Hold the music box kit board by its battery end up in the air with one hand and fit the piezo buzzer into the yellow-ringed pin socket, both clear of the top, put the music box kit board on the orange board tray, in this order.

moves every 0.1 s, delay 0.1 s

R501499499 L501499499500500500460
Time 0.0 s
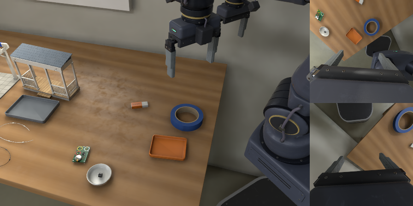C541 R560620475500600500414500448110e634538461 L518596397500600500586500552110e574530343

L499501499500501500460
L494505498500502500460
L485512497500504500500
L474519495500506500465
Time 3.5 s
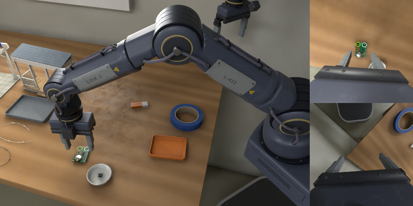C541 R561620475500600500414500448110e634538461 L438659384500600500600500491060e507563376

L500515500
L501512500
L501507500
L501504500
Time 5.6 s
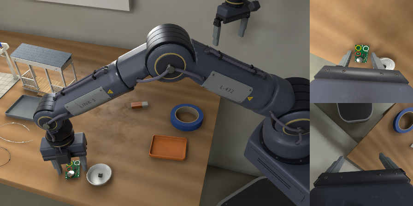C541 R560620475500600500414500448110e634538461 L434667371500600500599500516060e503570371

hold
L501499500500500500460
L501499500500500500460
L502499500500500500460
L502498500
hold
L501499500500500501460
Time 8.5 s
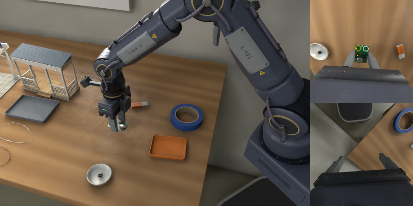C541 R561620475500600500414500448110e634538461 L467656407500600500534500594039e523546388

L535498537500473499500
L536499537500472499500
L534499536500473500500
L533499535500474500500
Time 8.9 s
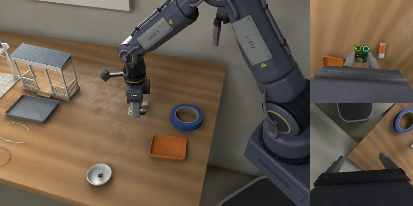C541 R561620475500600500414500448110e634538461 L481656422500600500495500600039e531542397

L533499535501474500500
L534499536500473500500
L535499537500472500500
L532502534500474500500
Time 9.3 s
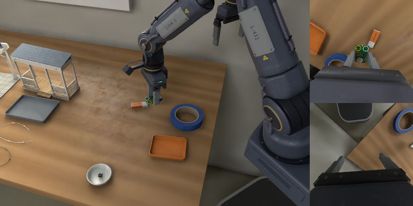C541 R561620475500600500414500448110e634538461 L495656438500600500458500591039e540541407

L527507529501475500500
L519516520501477500500
L511522511500482500500
L505521504500489500500
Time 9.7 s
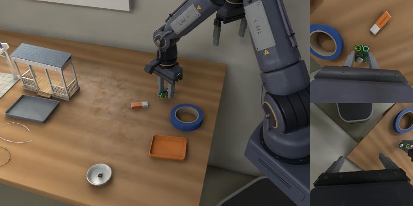C541 R561620475500600500414500448110e634538461 L505661448500600500430500571039e548543417

L502516501500495500500
L501508499
R501499499 L501503499500499500513
hold
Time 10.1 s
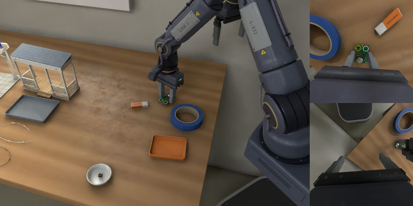C541 R561620475500600500414500448110e634538461 L505667449500600500425500566039e547547422

hold
hold
hold
hold
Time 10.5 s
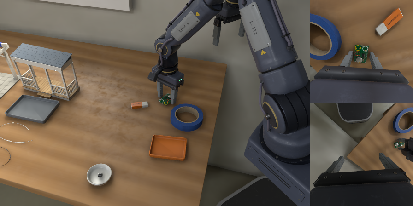C541 R561620475500600500414500448110e634538461 L505667449500600500424500565052e546547422

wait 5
L500500499
hold
hold
L501499500
R501500499500500500460 L501498500
R499501499500501500460 L501493500500501501500
R497502497500503501460 L501485499500502501500
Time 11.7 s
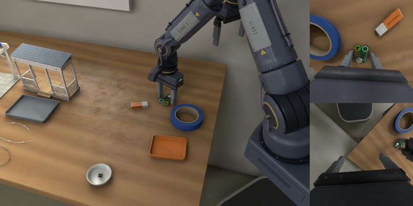C541 R561620475500600500414500448110e634538461 L505667449500600500424501565052e546547422

R492505495499507501500 L499474496500505500500
R486509493498510501460 L496466491500509500500
R480513490498513501471 L490468480500513500500
R476516488498516502500 L484475469500515500474
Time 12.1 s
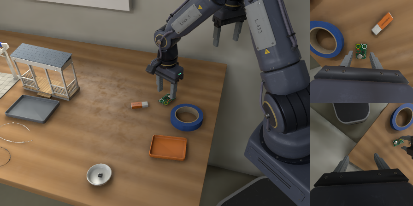C541 R557622473499600498410499456070e631539460 L504658447500600500429500570052e549542416

R472518487497519502500 L477485457500516500500
R470520486496521502500 L472492449500517500500
R468521485496522502500 L471496447500517500500
R467521485496523502500 L471496446500517500500
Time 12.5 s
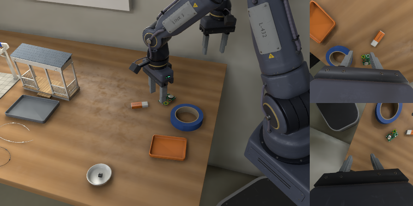C541 R545630468496600495402496482056e620544459 L495650431500600500447499585047e544537402

R469520485496522501500 L472496447499517500500
R470520486496521501500 L471496446499517500500
R469521486496521501500 L471497448500517500500
R469522486495522501500 L472497448500516500500
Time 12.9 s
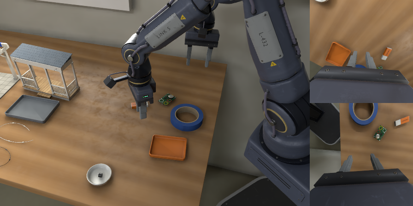C541 R531639462493599490401494515056e608553456 L482649408500600500470500595026e536537390

R470523486495522501500 L471497447500517501500
R474523488495520501500 L472498447499517501500
R478522489495518501500 L473504449499517500500
R480522490496517500500 L474511452500517500500
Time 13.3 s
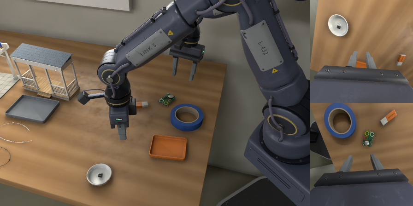C541 R518649456489598486411496545056e598564452 L469649386500600500494500600026e530539382

R484519492497514500500 L477518459500515501500
R488517494497511500500 L481522464500513501500
R493510497498507501500 L488518476500509500500
R497506498499504500500 L493511485500506500500
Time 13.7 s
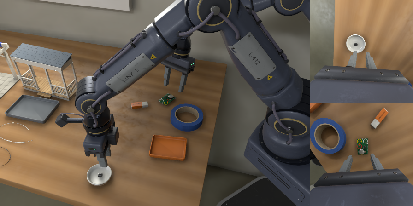C541 R511657453486598484422500563056e592573450 L459656368500600500516500599026e520547377

R499501499 L498504494
hold
hold
hold
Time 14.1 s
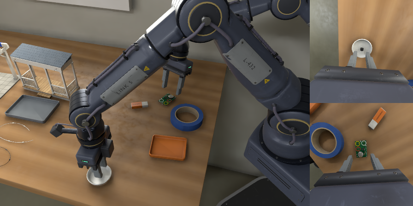C541 R509659453486598483424500565056e591575450 L457659364500600500521499598026e517550375

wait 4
R501503499 L501501501500500501491
R500507498 L500505501500501501500
R500511498 L500510502
R499513498 L500513501500501500500
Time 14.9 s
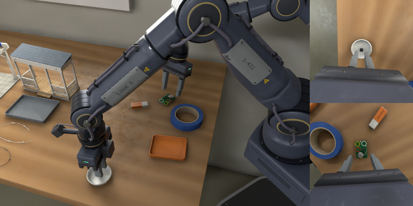C541 R509662452486598483424500565056e590576450 L457661365500600500522500598017e516551376

R499513498 L501512500
R500512498 L501510499
R500507498 L501506500
R501504499 L501503500
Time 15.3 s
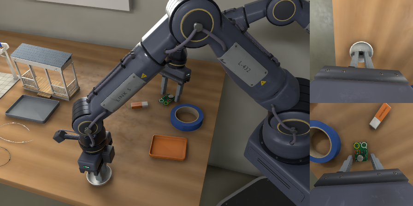C541 R508667451486598483424500565056e589579450 L456666365500600500522500597017e514554376

R501501499
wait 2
R501501499500500500460 L501499500500500500483
R501501499500500500460
R501501499499500500460
hold
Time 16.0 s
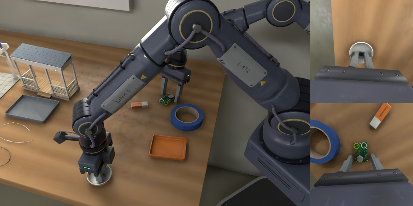C541 R508667451486598483424500565055e588580449 L456666365500600500523500597017e513554376

R502501499500500500460
R503501498500500500460
hold
hold
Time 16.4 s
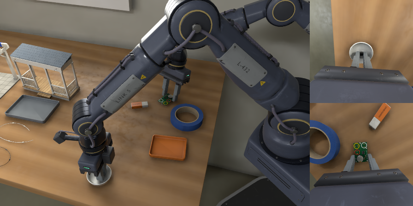C541 R508667451485597483424500566039e588579450 L456666365500600500523500597011e513554376

hold
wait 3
R502494499499500501500 L501493500500501500500
R501486498498501503500 L502486501501502500500
R497472494495505508500 L503475504502504500500
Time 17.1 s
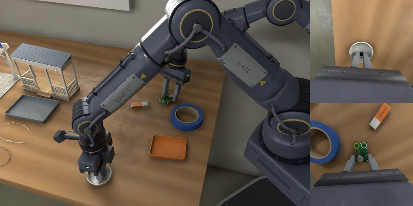C541 R508666451484597482425500566039e589579450 L456665365500600500523500597011e514554376

R493464488490508514500 L506467510504507499500
R486462479485511520500 L511462519506510499500
R481464471481513523500 L515462529508512498500
R477468464480513523500 L520466539509514498500
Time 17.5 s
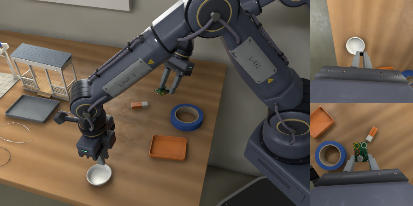C541 R503652445461587471434496575039e596568454 L459651371501600507534493594011e520547374

R478474464481512521500 L523471544509515499500
R484482472485509515500 L524472546509514500500
R490488483490505510500 L524472548509514500500
R496494492495502505500 L525472549510515500500
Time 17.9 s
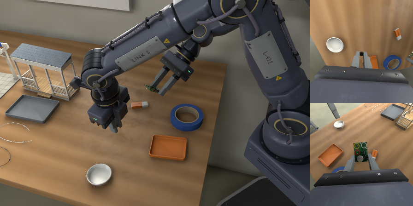C541 R495643432435565460447500585039e601566462 L468639390505598519553481583011e530539371

L525471549510515500500
R501499499 L525471548510514501500
L526471549511514502500
L527474546511514502500
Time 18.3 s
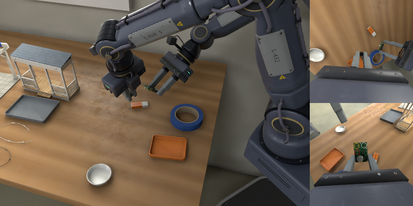C541 R494642431433562459448501586039e601567465 L479627410510595531569471566011e538535369

L528476544510513502500
L528482537509512502500
L529487532508510503500
L523493520506507502500
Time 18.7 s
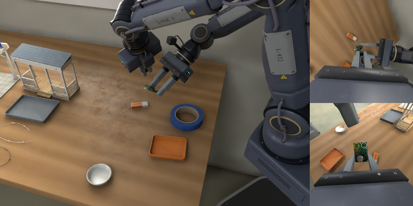C541 R494642431433562459448501586039e601567465 L490619427513590542581466548011e543532367

L517496512504505501500
hold
L504499501
hold
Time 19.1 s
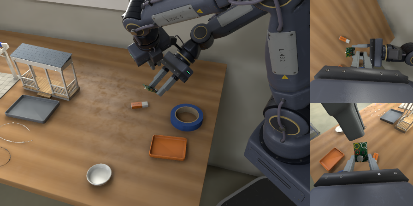C541 R494642431433562459448500586039e601567465 L495618432515588545584465542011e545531366

hold
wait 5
L501501498498496497500
L501503498495491492500
L501505497491484484500
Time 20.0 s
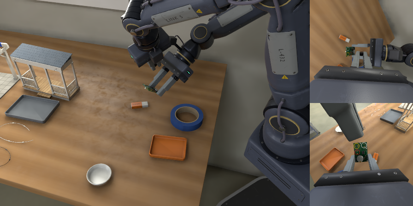C541 R494642431433562459448500586039e601567465 L495618431516589544581463546011e545531366

L501506496488478478500
L501507495485474474500
L502508495483472471500
L502508496483471471500
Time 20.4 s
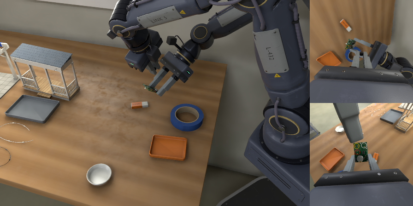C541 R494642431433562459448500586039e601567465 L495621430532588535547453575011e538534372

L502507497483471471500
L501506497484472472500e478517523
L501506497484472472500
L501505498484472472500
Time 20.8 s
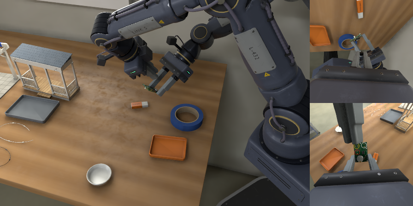C541 R494642431433562459448500586039e601567465 L495624429554578532493466594011e529540381

L500506498485474474500
L500508498487478478500
L499511498491484484500
L499512498495491492500
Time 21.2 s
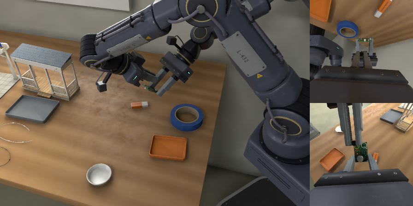C541 R494642431433562459448500586039e601567465 L495628428567564538454496589011e521548387

L499511498498496497500
L499506498
L499503498
hold
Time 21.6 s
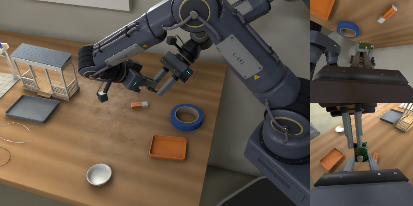C541 R494642431433562459448500586039e601567465 L494632427568562540448501586011e517551388

hold
L502499500
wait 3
L501500500
L501501499
L500501499
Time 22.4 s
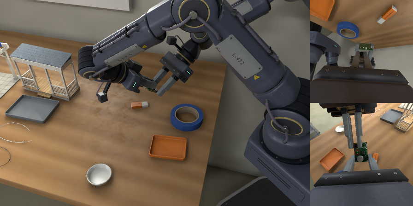C541 R494642431433562459448500586039e601567465 L493632427568562540448501586011e517552388

L500501499
L500501499
L499502498500500500500
L499502498
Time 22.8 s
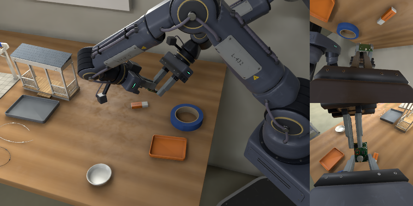C541 R494642431433563459448500586039e601567464 L493633427568562540448501586011e517552388

R502498500500500501500 L499502498
R502497500 L499502498
L499503498
L498503498500499501500
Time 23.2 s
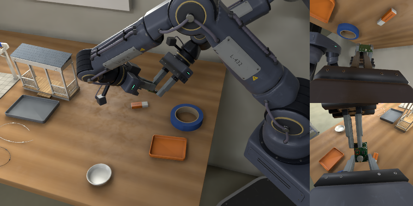C541 R494643431433563460449500586039e601567464 L493634427568561540449501586011e516553388

hold
hold
L500501499
hold
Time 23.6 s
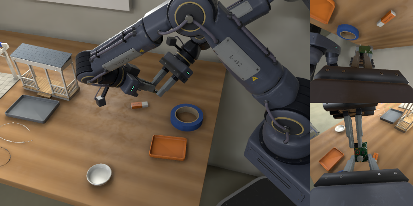C541 R494642431433563460448500586039e601567464 L492634426568561541448501585011e515554388

L500501499499501500500
hold
L500501499
hold
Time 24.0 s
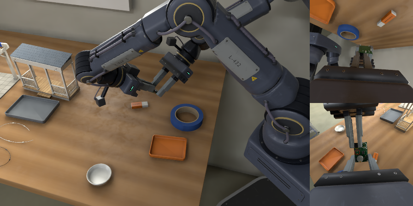C541 R494643431433563460449500586039e601567464 L492635426569560540449501586011e515554389

L499501498
L499502498
hold
L499502499500499502500
hold
L500500499
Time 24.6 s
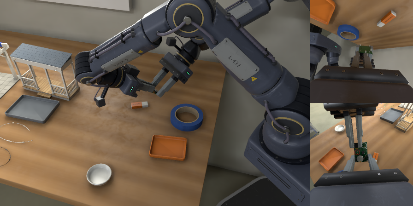C541 R494643431433563460449500586039e601567464 L492635426569560540449501586011e515555389

L501498499
L502497500
L502497501
L501499500
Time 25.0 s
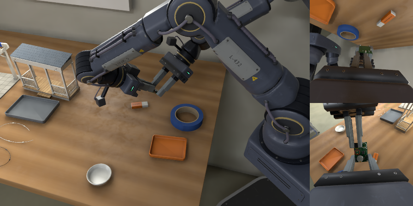C541 R494642431433563460448500586039e601567464 L492634426568561540449501586011e515554388

L500501499
hold
hold
hold
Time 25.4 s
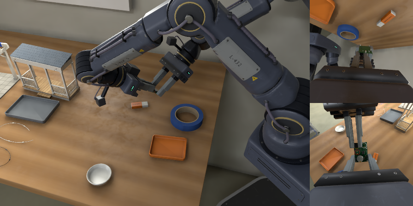C541 R494642431433563460448500586039e601567464 L492634426568561540449501586011e515554388

L501500499500500500510
L501500499500500500507
hold
hold
hold
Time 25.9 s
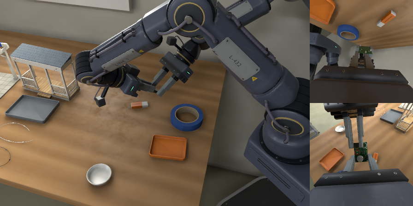C541 R494642431433562460449500586039e601567464 L492635426569561540449501586020e515554388

hold
L500498500
L500496499
L496490496
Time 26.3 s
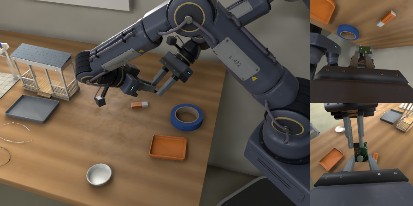C541 R494642431433562460448500586039e601567464 L492634426568561540449501586018e515554388

L490481493
R502501497502499499500 L482475489
R503503493504497498500 L476473485
R505506484508492496500 L475475483
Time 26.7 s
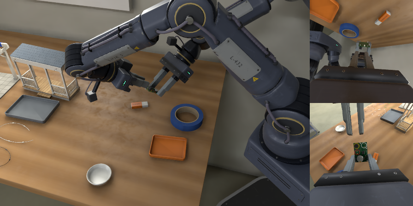C541 R494642430434563460447499585039e601567464 L486626423568561540449501586018e515554387

R509510474514487493500e488495469 L481482486
R512514464519481490500e484496456 L489489491
R515517458522476488500 L496495496
R516518455522472486500
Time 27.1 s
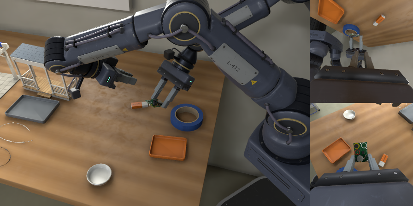C541 R497647418451578462430490570039e597565452 L478620418568561540449501586018e512557385

R517520454520470485500
R516520458517472485500
R514519463513474487500
R511516472509480490500
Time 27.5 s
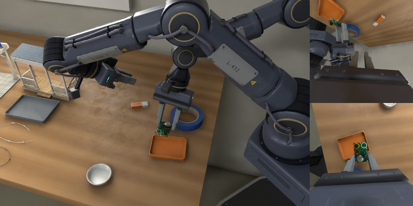C541 R503656400483595472406493533039e588572431 L478620418568561540449501586018e512558385

R508512483505487493500
R505506491502493496500
R503502496
hold
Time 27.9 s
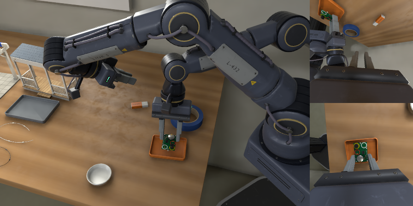C541 R506660394496597477401500516039e583584422 L478620418568561540449501586018e512558385

hold
hold
R501503501
R500507501500500501500
R500510501
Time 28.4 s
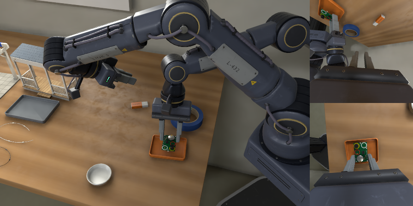C541 R506661394496597477401500516039e583585422 L478620418568561540449501586018e512558385

R500511500
R501509500
R501505500500500501510
R502501500500500501507
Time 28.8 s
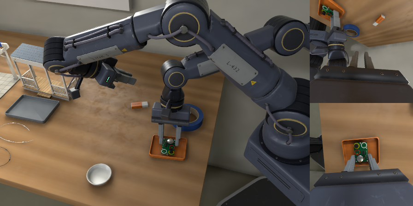C541 R505666394495597477401499516039e582587422 L478620418568561540449501586018e512558385

hold
hold
hold
hold
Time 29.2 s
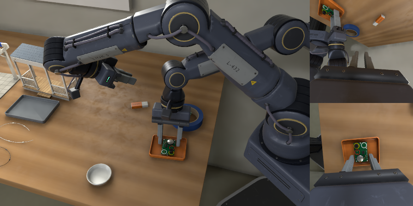C541 R505666394495597476401499516046e583587422 L478620418568561540449501586018e512558385

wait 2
R501493499 L502499500500500501532
R501484500
R501466500
R502454500500500500519
R502454499
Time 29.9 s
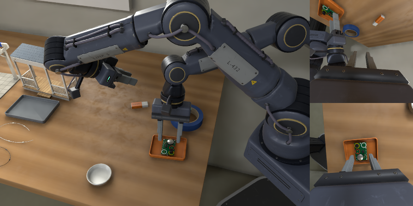C541 R505660394495597476401499516046e583584422 L478620418568561540449500586034e512557385

R502465500
R501481500
R502493500
R502499499
